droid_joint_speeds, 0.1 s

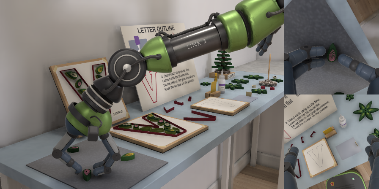R joints 13 -26 118 59 -63 66, 446 -188 205, 63 5 -78, -22 -95 -24, 126, tips 0 -75 146, 12 74 147, -12 74 147. L joints 50 3 69 -8 -28 -169, 369 580 10, 4 6 -100, 56 82 8, 21, tips 0 20 130, 12 -19 131, -12 -19 131. Torso joints 799. Base. Camera -153 919 330, 70 -67 -24, -69 -72 -1

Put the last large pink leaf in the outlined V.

[0.00, 0.00, 0.00, 0.00, 0.00, 0.00, 0.00, 0.000, 0.000, 0.000, 0.000, 0.000, 0.000, 0.000, 0.000, 0.000, 0.00, 0.00, 0.00, 0.00, 0.00, 0.00, 0.91, 0.000, -0.010, 0.000, 0.000, 0.010, 0.000, 0.000, 0.000, 0.000, 0.000, 0.000, 0.000, 0.00]
